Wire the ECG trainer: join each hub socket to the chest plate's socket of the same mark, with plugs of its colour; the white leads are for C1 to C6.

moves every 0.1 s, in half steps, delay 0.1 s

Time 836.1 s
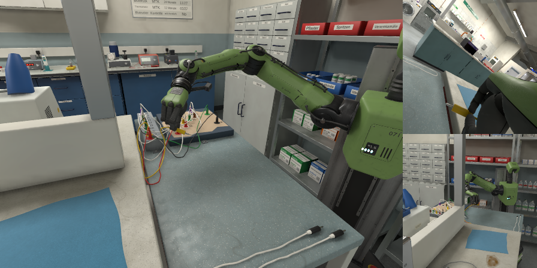C526 R478568389480592466487463408000t518536606i519553608m507545563r489543556e551527463

hold
hold
hold
hold
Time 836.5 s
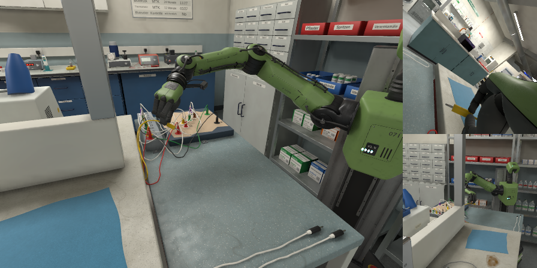C526 R473565391471590468487464408000t517536606i519553608m507545563r489543556e551526462

hold
hold
hold
R501500497
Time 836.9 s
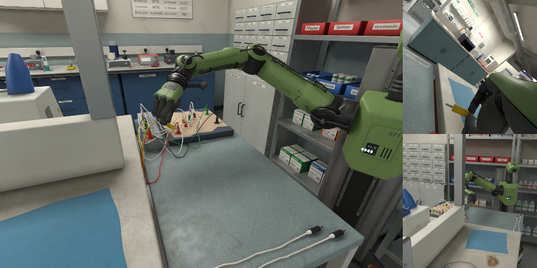C526 R473565391471590468487464408000t517536606i519553608m507545563r489543556e551526461

hold
hold
R500500500
hold
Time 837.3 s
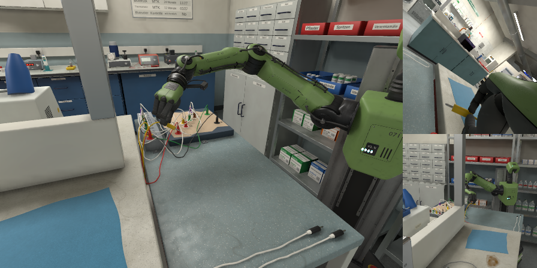C526 R473565391471590469487464408000t517536606i519553608m507545563r489543556e551526461

B500500494
B500500479
R501500502 B500500461
R500498506 B500500452
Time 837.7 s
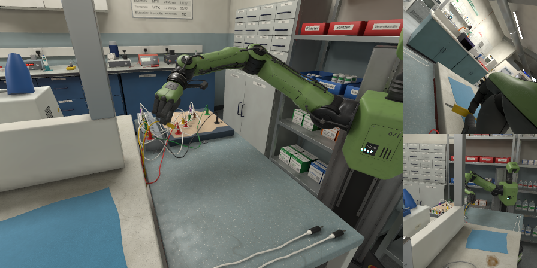C526 R472565394470590469485464408000t517536606i519553608m507545563r489543556e552526464

B500500457
B500500473
R501500496
R500500494
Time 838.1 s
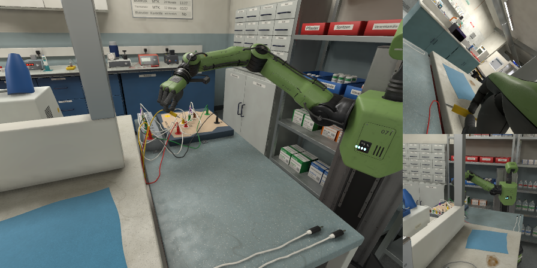C526 R471565418467590472475463411000t517536606i519553608m507545563r489543556e559526477

R501500496
hold
hold
hold
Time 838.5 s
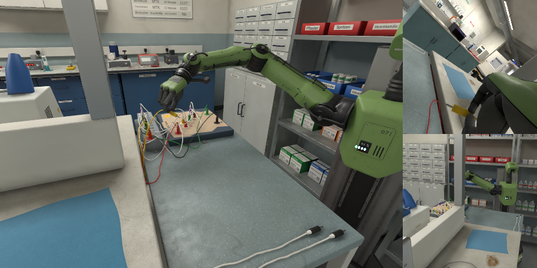C526 R471565417467590473475464410000t517536606i519553608m507545563r489543556e559526477

R490498535501494508500
R482498573499488517500
R473500599501486523500
R471502606504488526500
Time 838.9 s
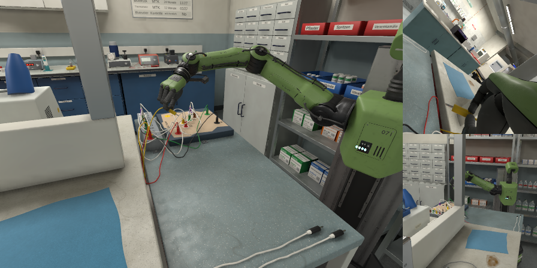C526 R469565424463588471481462409000t517536606i519553608m507545563r489543556e558529479

R473502605507492527500i502493496
R473502605509496529500t501509496i502492495
R471504606511500528500t501511495i501490494
R473506605514502529500t501509495i499492495
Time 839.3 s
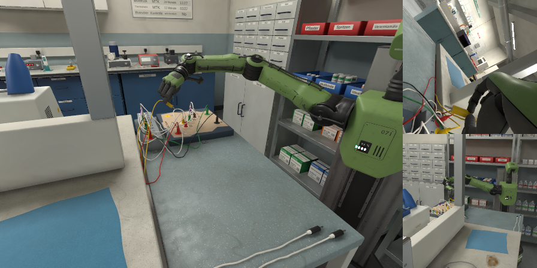C526 R463565447448581472494463407000t517537606i522552608m507545563r489543556e558537485

R473508605516504530500t502508496i498493496
R473508604519508532500
R472512602521512531500t502507497i499494497
R475518597520514529500i500493496
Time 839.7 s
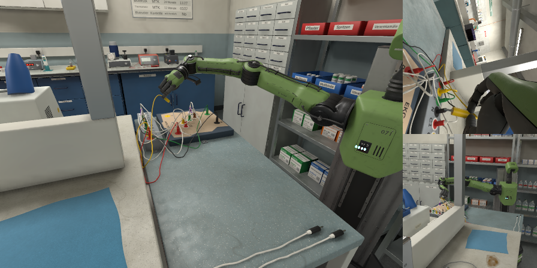C526 R457566470431570482499473404000t516537606i520552608m507545563r489543556e557543487

R475526590521514527500
R477536583523514526500
R483546558519510519500
R492550532512504511500
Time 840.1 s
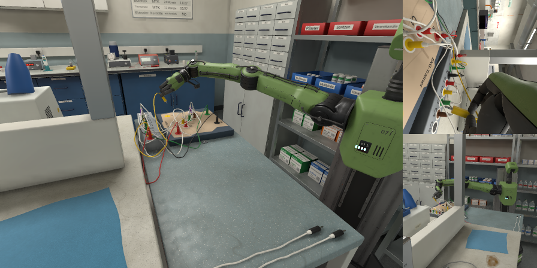C526 R451571490417555498494487401000t516537607i519552608m507545563r489543556e557550490

R497534511
R499512503
hold
hold
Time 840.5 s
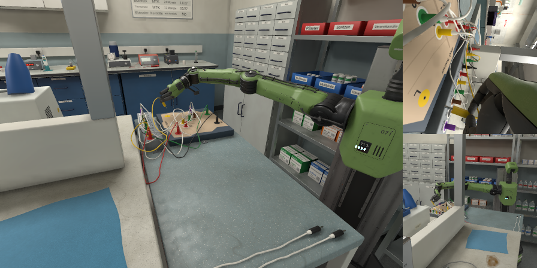C526 R450578494414551503492492401000t516537607i519552608m507545563r489543556e558554492

hold
hold
R500498500500500500500
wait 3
R502518499489502499500
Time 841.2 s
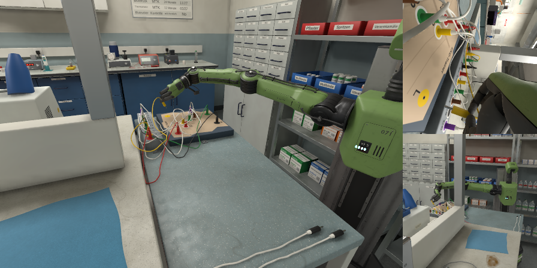C526 R450578494414551503492492401000t516537607i519552608m507545563r489543556e558553491

R504534499480504498500
R502538499483504499500
R500530500
R501522497
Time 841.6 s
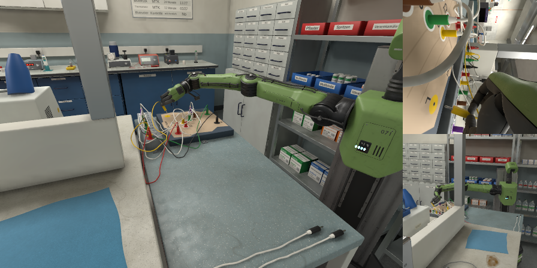C526 R450584494415552500490483402000t516537607i519552608m507545563r489543556e559558494

R501514497
R500512500
R500510500
R500508500
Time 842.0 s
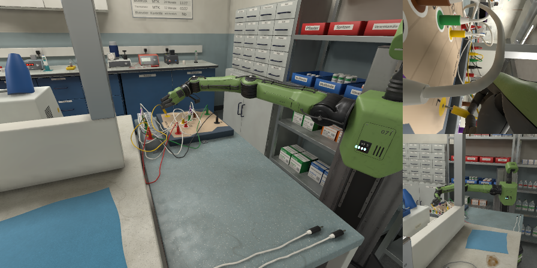C526 R450588494414552500489483402000t516537607i519552608m507545563r489543556e559560495

R500506500
R500504500
hold
R502502499
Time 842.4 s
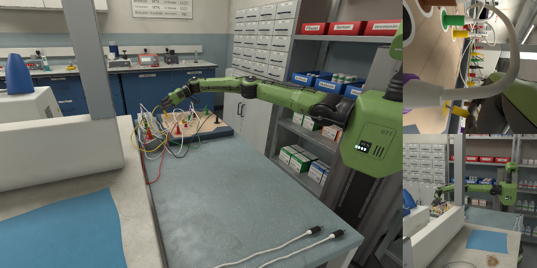C526 R450589494414552500489483402000t516537607i519552608m507545563r489543556e560561495

R504500499500498500500t502509495i501492495
R508500499499494498500t503510494i502491494
R511498501499492498500t503512493i502489493
R513500500500492500500t503513493e499502498
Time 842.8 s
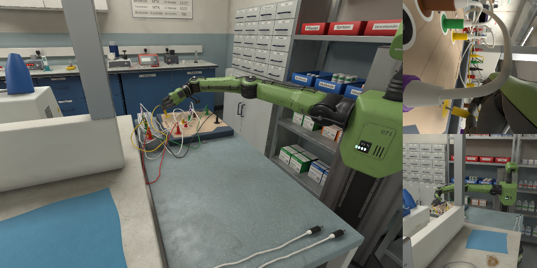C526 R452588494415552498492483402000t516537607i519552608m507545563r489543556e560561495

R515502499500492500500t504515492i503487492
R517502501499490498500t503515491i502486491
R517504501499490498500
hold
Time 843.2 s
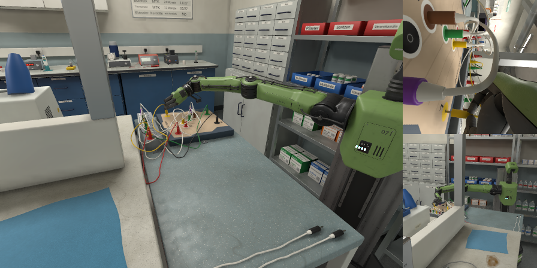C526 R455588493415552492498483402000t515537607i519552608m507545563r489543556e560561495

R503504501
hold
hold
hold
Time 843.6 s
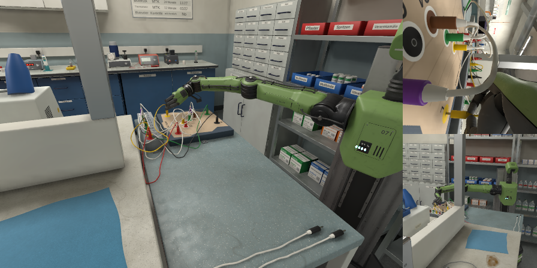C526 R455588493415552491500483402000t515537607i519552608m507545563r489543556e560561495

hold
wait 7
R501508502
R501516502500500500500
R501520502
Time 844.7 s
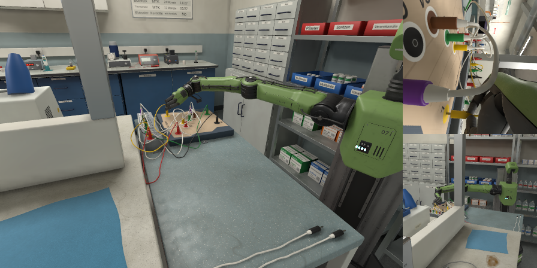C526 R455589493415552491500483402000t515537607i519552608m507545563r489543556e560561495

R499520503
R499524503500502500500
R497528505
R497526505
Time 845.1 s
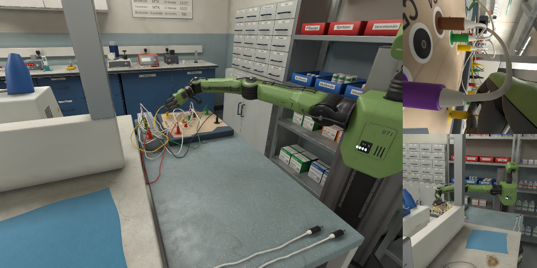C526 R455590493415552492499483402000t515537607i519552608m507545563r489543556e560562495

hold
hold
R499510503499498498500t505514492i503488493m500500501r500500501
R500500500t504506495i501496496m499499505r501499504
R500498500t503498498i499506499m499499508r501499505
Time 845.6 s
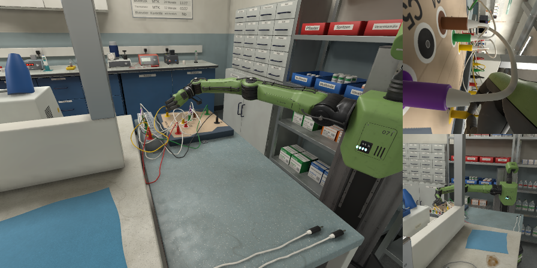C526 R456590493415552491499483402000t515537607i519552608m507545563r489543556e560563495

R503496501500498500500t503495500i499509500m500499508r501497507
R518482498499492496500t503495501i499510501m500500504r500498507
R533468491495484491500i499505501m500500502
R537456473491478486500t500499500m500500502
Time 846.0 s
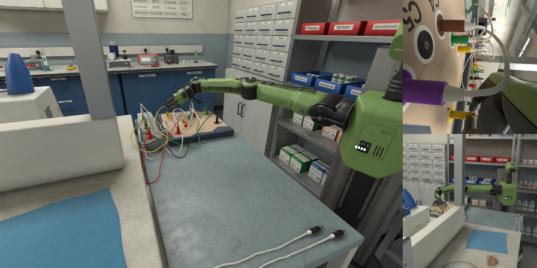C526 R457589493416553488502482402004t518533606i518561607m506543572r490540564e560562495

R536450450489478480500i500499500
R529452427490478476500m500500502
R524460412491480473500
R520470407493484473500
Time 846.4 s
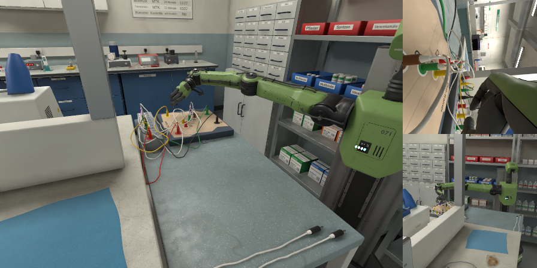C526 R464580483427562472514474404006t518532606i518562608m506543574r490540566e559556493

R519476403494486475500
R516480402496488476500
R516482400496492476500
R516486400499496477500
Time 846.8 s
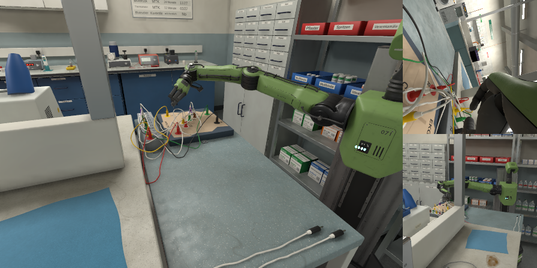C526 R468575465441572463518468407005t518532606i518562608m506543574r490540566e558548490

R514488401501500479500
R513492399504504480500
R513494399506506481500
R513494405508508485500
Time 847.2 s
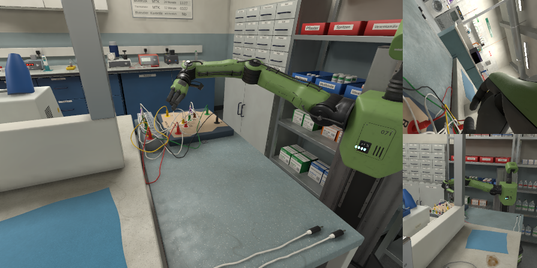C526 R472573442456582464513466407005t518532606i518562608m506543574r490540566e558540486

R511496418506508487500
R507498451504506492500e501476483
hold
R500502500500500500500
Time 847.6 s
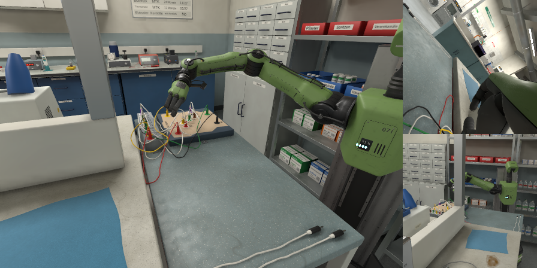C526 R474572425462588470505470405005t518532606i518562608m506543574r490540566e557531481

hold
hold
B500500508
B500500521
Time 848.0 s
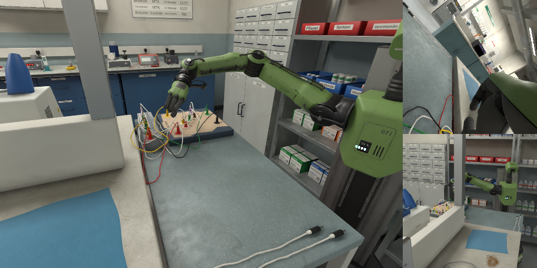C526 R474572425462588471505470405005t518532606i518562608m506543574r490540566e558532481

R501500497 B500500538
B500500551
R503500495 B500500562
B500500569
